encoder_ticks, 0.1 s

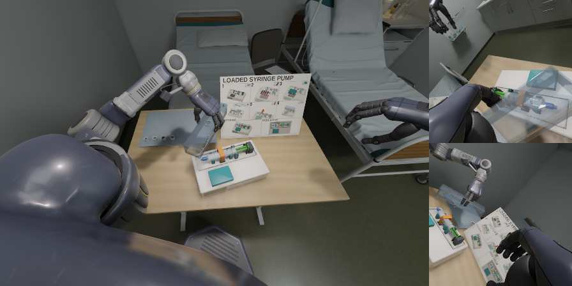R joints 59 77 -57 85 114 -80 -44, 505 -200 1185, 12 32 -94, 33 88 34, 47, tips 15 16 124, 21 78 126, 4 77 125, -13 78 122, -28 80 109. L joints 61 72 -70 89 104 -91 -60, 447 233 1059, 0 0 -100, -3 100 0, 59, tips 15 -8 125, 24 -82 125, 6 -82 125, -10 -42 56, -22 -41 51. Torso joints 643. Base. Head 26 54. Camera 99 33 1495, 52 26 -81, 44 -90 0
2717,2926,1395,3016,3346,1135,1549,47,15,16,124,21,78,126,4,77,125,-13,78,122,-28,80,109,2747,2869,1250,3065,3233,1007,1361,59,15,-8,125,24,-82,125,6,-82,125,-10,-42,56,-22,-41,51,643,0,0,2048,2347,2663

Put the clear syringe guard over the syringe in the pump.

2717,2924,1394,3017,3345,1135,1549,47,15,16,124,21,78,126,4,77,125,-12,78,122,-28,79,109,2675,2875,1244,3030,3262,961,1271,45,16,-38,120,22,-67,123,6,-67,121,-10,-42,56,-21,-41,51,644,0,0,2048,2346,2663
